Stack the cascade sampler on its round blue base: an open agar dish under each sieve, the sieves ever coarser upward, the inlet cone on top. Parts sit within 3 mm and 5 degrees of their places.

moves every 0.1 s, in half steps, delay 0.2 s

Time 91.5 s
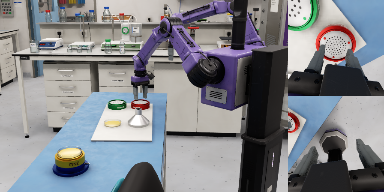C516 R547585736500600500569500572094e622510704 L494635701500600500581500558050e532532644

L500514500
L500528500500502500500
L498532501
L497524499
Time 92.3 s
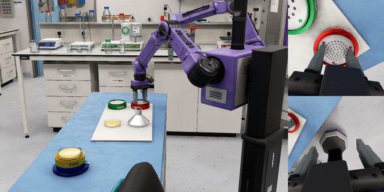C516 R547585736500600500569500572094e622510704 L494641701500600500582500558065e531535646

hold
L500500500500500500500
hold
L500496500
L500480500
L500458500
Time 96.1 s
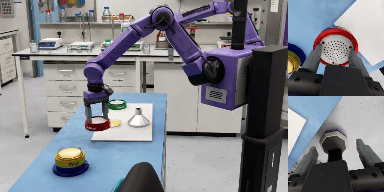C516 R547585736500600500569500572094e622510704 L450622573501600500582499558065e516519584

L456496376e464548455
L457498378e468554442
L458500380e469562434
L460502386e470570436
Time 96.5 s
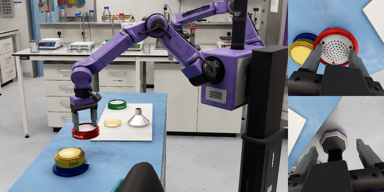C516 R547585736500600500569500572094e622510704 L441621550501600500582499558065e509528576

L465506406e475566447
L475510428
L487506461
hold
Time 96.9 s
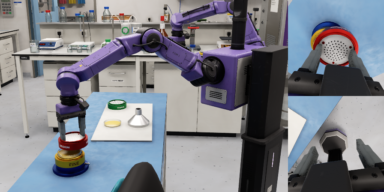C516 R547585736500600500569500572094e622510704 L434622530501600500582499558065e504540565

L498496501
hold
hold
hold
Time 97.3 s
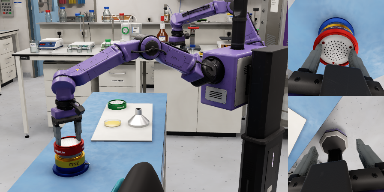C516 R547585736500600500569500572094e622510704 L433623526500600500582500558065e504542564

hold
hold
hold
hold
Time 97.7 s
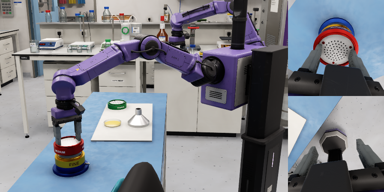C516 R547585736500600500569500572094e622510704 L433623527500600500582500558065e504542564

L500510500
L502522499
L502528499
L503524501
L501516502
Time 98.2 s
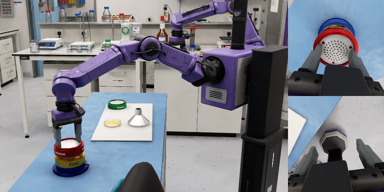C516 R547585736500600500569500572094e622510704 L433627526500600500582500558065e503544564

L501510502
L500504500
hold
hold
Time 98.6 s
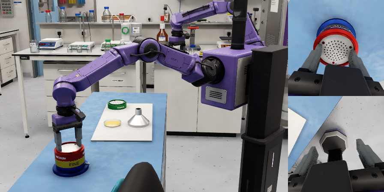C516 R547585736500600500569500572094e622510704 L433629527500600500582500558065e503545563

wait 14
L501500502500500500506
L501500502500500500490
L501500502500500500490
L500496500500500500504
L500474500
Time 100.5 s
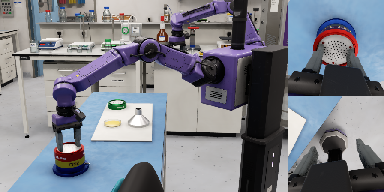C516 R547585736500600500569500572094e622510704 L433629527500600500582500558055e503545563

L503452505
L511450536
L522464571500500500535
L530480605
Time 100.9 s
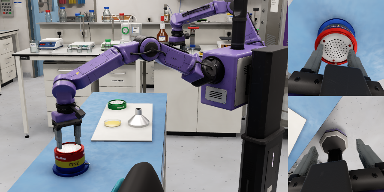C516 R547585736500600500569500572094e622510704 L433624527500600500582500558059e505540565

L534492619
L534502623
L534508623
L535512625
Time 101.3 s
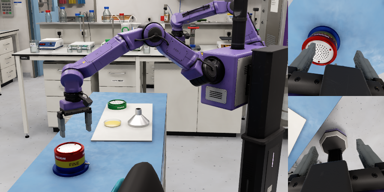C516 R547585736500600500570500572094e622510704 L439621546499600499582501558094e509527577

L535514625e521468570
L535514625e518474569
L534514623e519478566
L534514623e520484564
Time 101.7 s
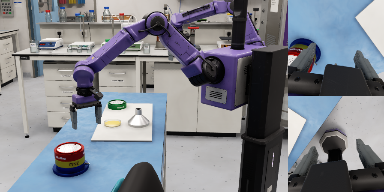C516 R547585736500600500569500572094e622510704 L445623569499600499582501558094e513521590

L536516622e521488562
L536518622e520492564
L534518623e518496562
L534520623e518500562
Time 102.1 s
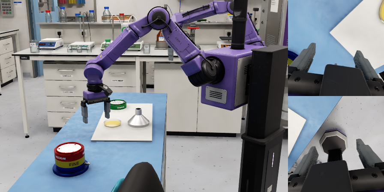C516 R547585736500600500569500572094e622510704 L450625590500600499582501558094e516518599

L533522621e516506561
L534526619e516510561
L531530611e511514557
L525532591e504516547
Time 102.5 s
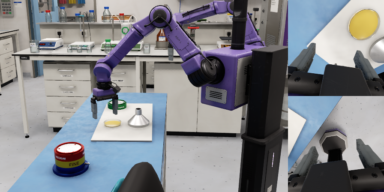C516 R547585736500600500569500572094e622510704 L457630616500600499582501558094e520519615

L518530565e500516533
L510520534e498510518
Le499504506
hold
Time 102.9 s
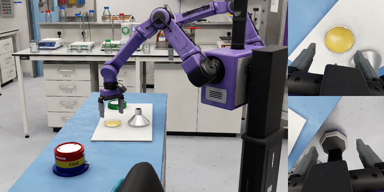C516 R547585736500600500569500572094e622510704 L462636632500600499582500558094e521522622

L500500500
hold
L498504501
L497526499
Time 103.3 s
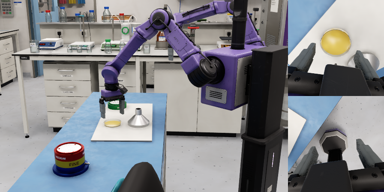C516 R547585736500600500569500572094e622510704 L462636632500600500582500558094e521522622

L497548499
L497554499
L498540501
L500522500
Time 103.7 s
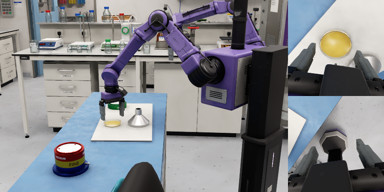C516 R547585736500600500569500572094e622510704 L462640633500600500582500558094e518524623

hold
hold
hold
L500500500500500500486
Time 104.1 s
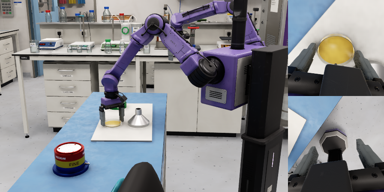C516 R547585736500600500569500572094e622510704 L461646633500600500582500558094e515527623

hold
hold
hold
L500488500500500500493
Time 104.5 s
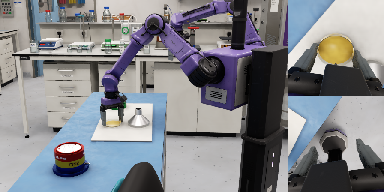C516 R547585736500600500569500572094e622510704 L461646633500600500582500558085e515527623

L500468500500500500504
L500450500
L502438499
L502448499
L500470500
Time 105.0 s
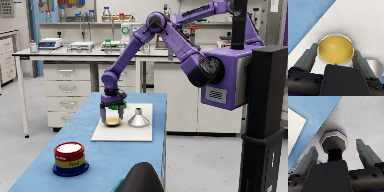C516 R547585736500600500569500572094e622510704 L461640633500600500582500558085e519523622

hold
hold
L500500500
hold
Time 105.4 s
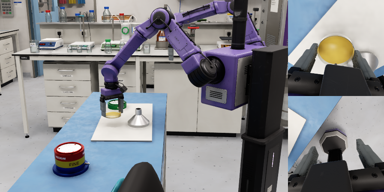C516 R547585736500600500569500572094e622510704 L461634633500600500582500558085e521521621

hold
hold
hold
hold
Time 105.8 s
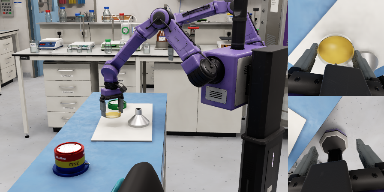C516 R547585736500600500569500572094e622510704 L462634633500600500582500558085e521521621

L493490471
L485480440e497488469
L475476406e490486452
L471478388e485490443
L467482379e480494436
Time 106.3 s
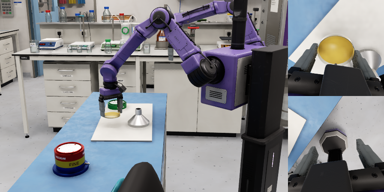C516 R547585736500600500569500572094e622510704 L460632626500600500582500558085e520519616

L466484377500500500500e480498436
L466484377e479502438
L466484377
L467486376
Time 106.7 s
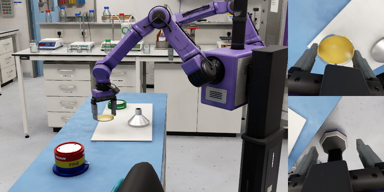C516 R547585736500600500569500572094e622510704 L454629603500600501582499558085e517519604

L467488376
L465488375
L466488377
L466490377
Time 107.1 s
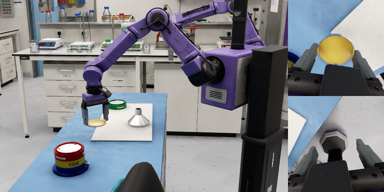C516 R547585736500600500569500572094e622510704 L448626580500600501582499558085e513521591

L466490377
L467490376
L466492377
L467494379
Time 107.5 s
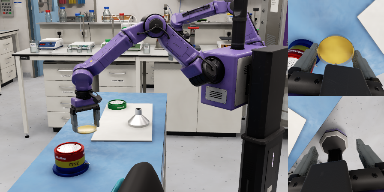C516 R547585736500600500569500572094e622510704 L441624556500600501582499558085e509527578

L467498383
L473502403
L479506428
L488504463
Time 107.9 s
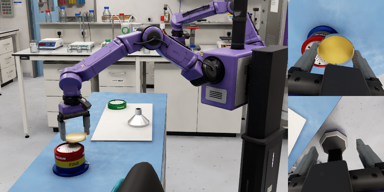C516 R547585736500600500569500572094e622510704 L435623534501600501582499558085e505539566

hold
hold
L500498500
hold
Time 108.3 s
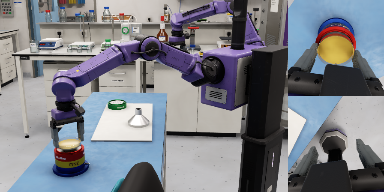C516 R547585736500600500569500572094e622510704 L433624526500600501582500558085e504543563

L500500500
L500502500
L500508500
L500516500
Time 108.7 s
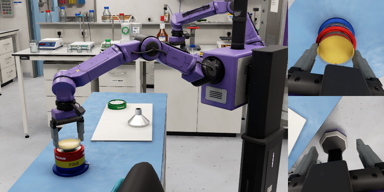C516 R547585736500600500569500572094e622510704 L433624526500600500582500558085e504543563

L500518500
L500516500
hold
L501504502
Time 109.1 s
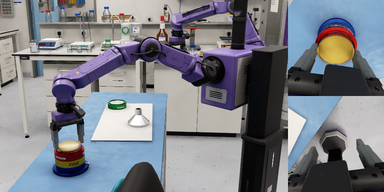C516 R547585736500600500569500572094e622510704 L433627526500600500582500558085e503544563

hold
hold
hold
L500502500500500500514
hold
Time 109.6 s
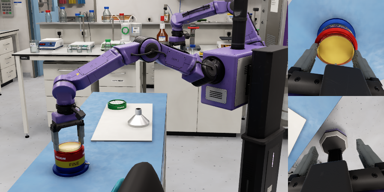C516 R547585736500600500569500572094e622510704 L433627526500600500582500558085e503544563

hold
hold
L500486500
L500460500
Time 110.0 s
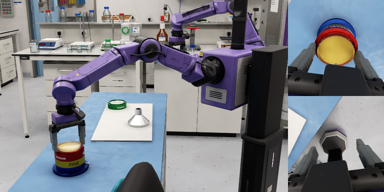C516 R547585736500600500569500572094e622510704 L433628526500600500582500558094e503544563

L503448519
L509452554
L517470589500502500460e515438557
L519482611499502498460
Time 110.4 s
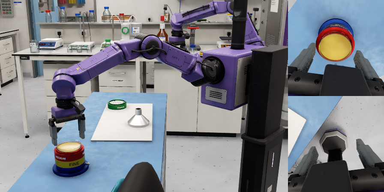C516 R547585736500600500569500572094e622510704 L433621528500600500582500558094e504541564

L520494620499502498473
L521500625
L523504623502502499500
L521504622
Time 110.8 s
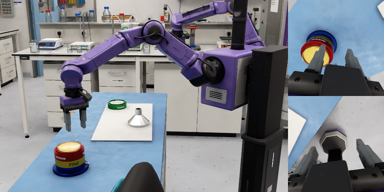C516 R547585736500600500570500572094e622510704 L437618549500600499582501557050e508530575

L521506622502502499500
L520508623502502499500
L521510625
L521510622500502500500
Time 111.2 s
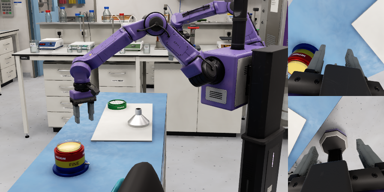C516 R547585736500600500569500572094e622510704 L441620575500600500583500556050e512522590

L521510622500502500500
L521508622502504499500
L521508622e513498565
L520508623e513502565
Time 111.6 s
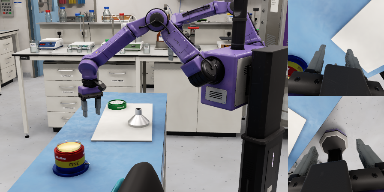C516 R547585736500600500569500572094e622510704 L444621595500600499584500555050e514520599

L520510623500502500500
L520510623
L521510622
L521510622503502501500
